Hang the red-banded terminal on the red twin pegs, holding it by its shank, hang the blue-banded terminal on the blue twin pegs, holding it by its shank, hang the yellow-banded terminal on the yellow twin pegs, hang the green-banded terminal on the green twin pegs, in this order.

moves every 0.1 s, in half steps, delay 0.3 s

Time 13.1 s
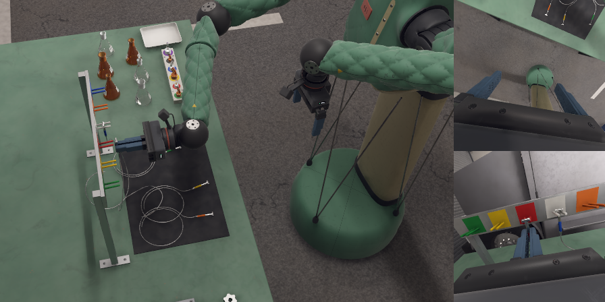C553 R432824497403500476476500597005e500824636 L561793501500600500465500594110e674706455

R484502500
R492506502500500500524
hold
R501500503
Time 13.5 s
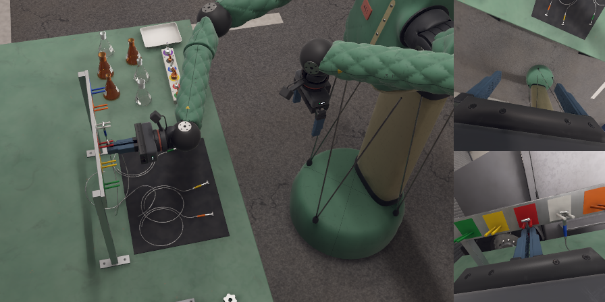C553 R426825495403500476476500597004e501823634 L560793501500600500465500594110e674706455

hold
hold
hold
hold
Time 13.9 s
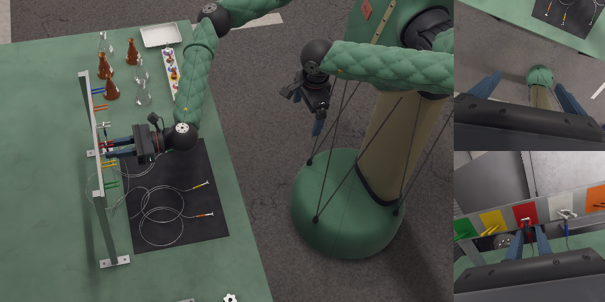C553 R425826495403500476476500597028e501824633 L561793501500600500465500594110e674706455

hold
hold
hold
hold
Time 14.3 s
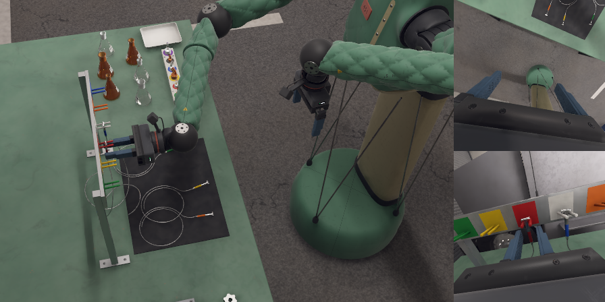C553 R425826495403500476476500597028e501824633 L561793501500600500465500594110e674706455

hold
R515496506
R528496511
R539496520
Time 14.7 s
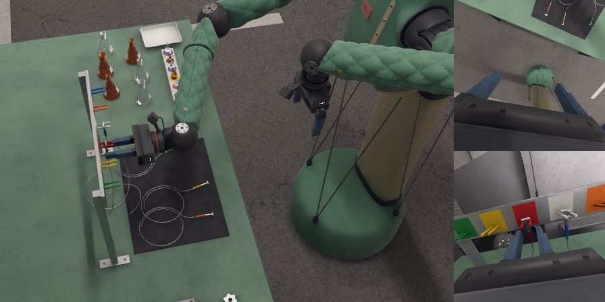C553 R425826495403500476476500597028e501824633 L561793501500600500465500594110e674706455

R544496531e497510517
R539496554497500501500e490510538
R525496571
R507498575
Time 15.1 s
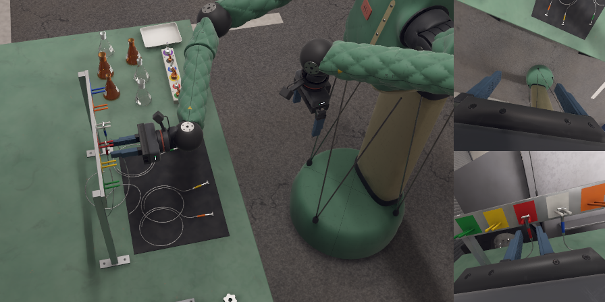C553 R430826497403500476476500597028e500825636 L561793501500600500465500594110e674706455

R495496563
R487496541
R483496518
R490496506
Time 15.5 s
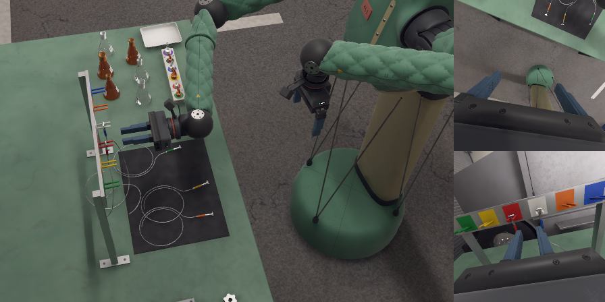C553 R435826509403500476476501597028e497827649 L561793501500600500465500594110e674706455

hold
L503496504
hold
R498496503
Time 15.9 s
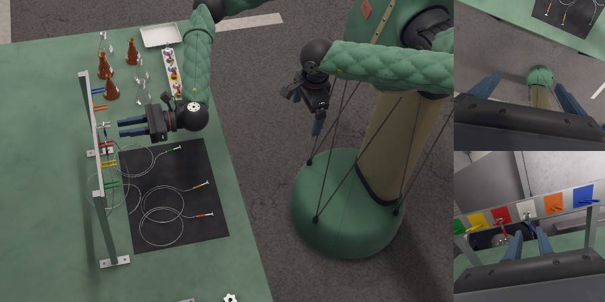C553 R432826514403500476476501597028e496827654 L561793501500600500465500594110e675706455

R486496501
R473494499500502500500
R463494496
R464496494502500501500
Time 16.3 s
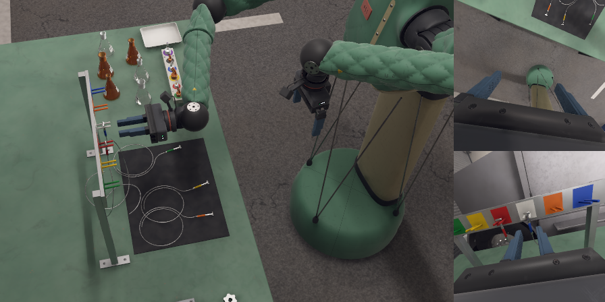C553 R432826514403500476476501597028e496827654 L561793501500600500465500594110e674706455

R468498496
R475496500
R487496502
hold
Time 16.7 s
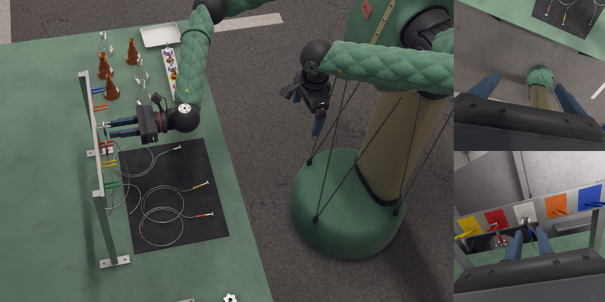C553 R426825513403500477477500597028e496826651 L561793501500600500465500594110e675706455

hold
R503496504500500500472
hold
hold
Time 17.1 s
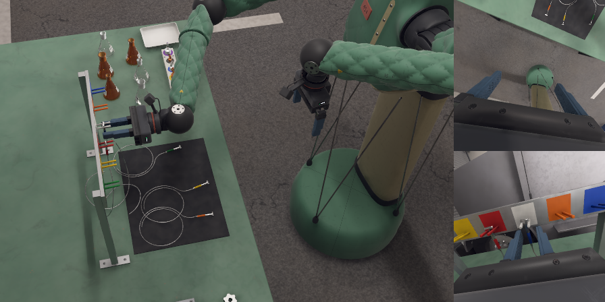C553 R421825512403500477477500597028e496825650 L561793501500600500465500594110e675706455

hold
hold
hold
hold
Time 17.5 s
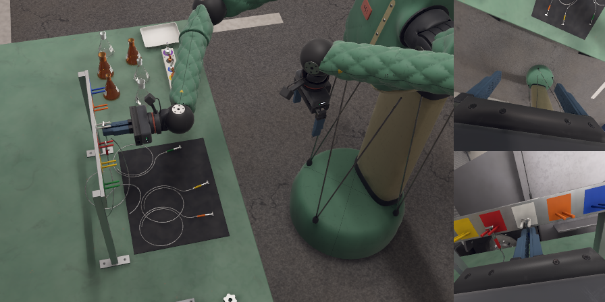C553 R421825512403500477477499597005e496825650 L561793501500600500465500594110e675706455

R512492507
R525488509
R531490510
R532492513497500501500
R521492528497498505500e498504515
R510488544496496511500e494502536
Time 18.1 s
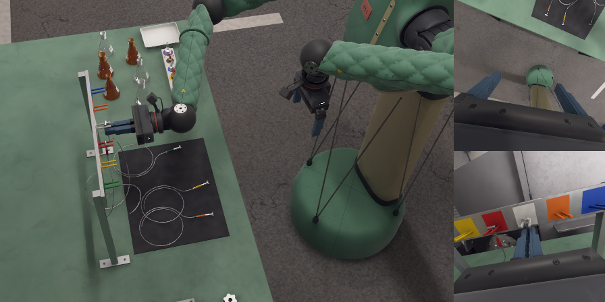C553 R424825513403500477477499597005e496825651 L561793501500600500465500594110e675706455

R499480568494492519500e492504564
R499474584492490523500e492504585
R504460596490488526500
R516448596490488531500
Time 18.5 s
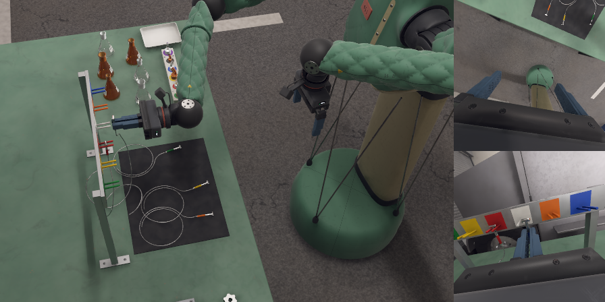C553 R428823518403496476476500597005e495825658 L561793501500600500465500594110e674706455

R528436589490488531500
R537430578490488531500
R540430564490488526500e501484564
R539438549492490523500e501482548
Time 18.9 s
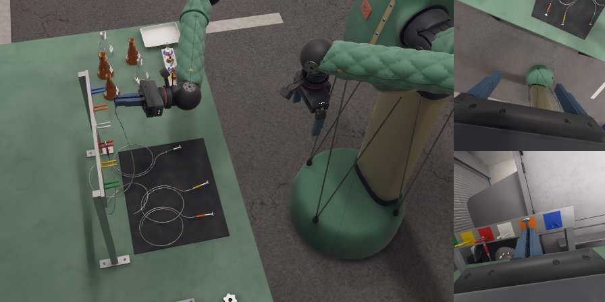C553 R429816536408477469468501595005e493825680 L561793501500600500465500594110e675706455

R532450534495494518500
R521466521496496511500
R510480510496498507500
hold
